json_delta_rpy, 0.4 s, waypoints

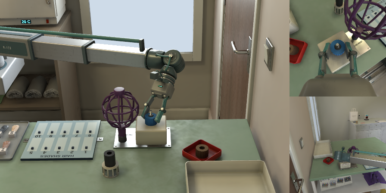R 827 -548 92, -38 -67 -64, -87 50 0, 42. Camera 861 -1924 899, -4 88 -47, 100 2 -3

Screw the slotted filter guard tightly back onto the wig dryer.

{"arm": {"position": {"x": 0.1, "y": -1.3, "z": -2.0}, "rotation": {"roll": 0.1, "pitch": -0.3, "yaw": 0.2}, "grip": 0.57}}
